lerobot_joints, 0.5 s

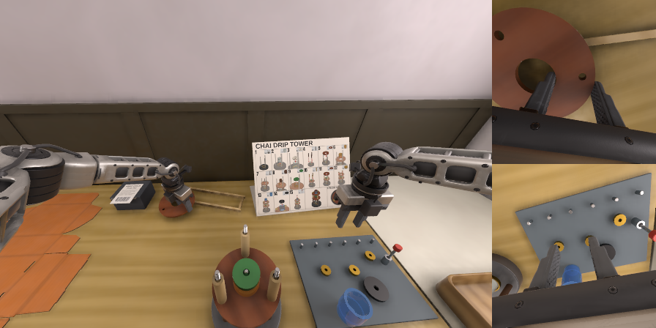R joints 101 40 -113 92 -82 74 -145, 481 -200 161, -1 0 -100, 26 -97 0, 40. L joints 86 48 -118 68 -83 52 0, 537 369 38, 14 0 -99, -34 -94 -5, 50. Torso joints 457. Base. Camera 127 19 551, 82 18 -54, 21 -98 0
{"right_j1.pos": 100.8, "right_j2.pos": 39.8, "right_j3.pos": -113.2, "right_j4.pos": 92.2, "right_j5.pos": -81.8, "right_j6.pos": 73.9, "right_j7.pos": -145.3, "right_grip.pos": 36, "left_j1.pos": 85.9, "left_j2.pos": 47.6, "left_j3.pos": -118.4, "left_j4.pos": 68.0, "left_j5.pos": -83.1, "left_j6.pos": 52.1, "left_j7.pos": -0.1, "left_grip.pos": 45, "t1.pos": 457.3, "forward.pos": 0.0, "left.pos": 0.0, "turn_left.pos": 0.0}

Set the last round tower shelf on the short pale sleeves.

{"right_j1.pos": 100.9, "right_j2.pos": 39.8, "right_j3.pos": -113.0, "right_j4.pos": 92.3, "right_j5.pos": -81.7, "right_j6.pos": 74.2, "right_j7.pos": -145.3, "right_grip.pos": 36, "left_j1.pos": 100.8, "left_j2.pos": 52.9, "left_j3.pos": -122.6, "left_j4.pos": 92.4, "left_j5.pos": -88.2, "left_j6.pos": 60.4, "left_j7.pos": 16.3, "left_grip.pos": 38, "t1.pos": 455.6, "forward.pos": -0.3, "left.pos": 0.0, "turn_left.pos": 0.0}
